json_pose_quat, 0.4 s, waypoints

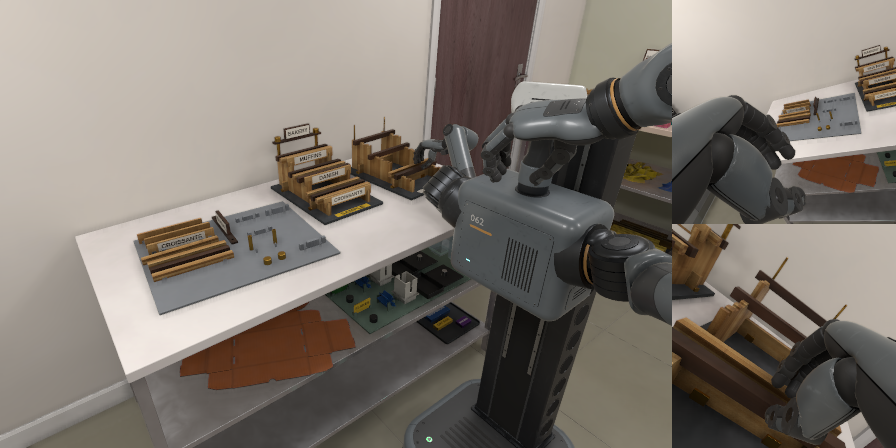R -353 -702 87, 9 -41 -91, 7 -91 41, 18, tips 16 30 123, 25 64 125, 6 63 124, -14 64 121. L 344 138 497, -20 -34 -92, -38 89 -25, 29, tips 17 -24 123, 26 -70 125, 6 -70 124, -15 -70 121. Base. Camera 878 453 728, -50 -72 -48, -81 59 -3
{"right": {"position": [-0.353, -0.702, 0.087], "rotation": [0.209, 0.976, 0.045, 0.034], "gripper": 0.018, "thumb": [0.016, 0.030, 0.123], "index": [0.025, 0.064, 0.125], "middle": [0.006, 0.063, 0.124], "ring": [-0.014, 0.064, 0.121]}, "left": {"position": [0.344, 0.138, 0.497], "rotation": [0.131, 0.177, -0.963, 0.154], "gripper": 0.029, "thumb": [0.017, -0.024, 0.123], "index": [0.026, -0.070, 0.125], "middle": [0.006, -0.070, 0.124], "ring": [-0.015, -0.070, 0.121]}, "base": [0.000, 0.000, 0.000]}

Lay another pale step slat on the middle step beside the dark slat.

{"right": {"position": [-0.231, -0.734, 0.153], "rotation": [0.181, 0.981, 0.072, 0.002], "thumb": [0.016, 0.029, 0.123], "middle": [0.006, 0.064, 0.124]}, "left": {"rotation": [0.130, 0.177, -0.963, 0.154], "index": [0.025, -0.069, 0.125], "ring": [-0.014, -0.071, 0.121]}}
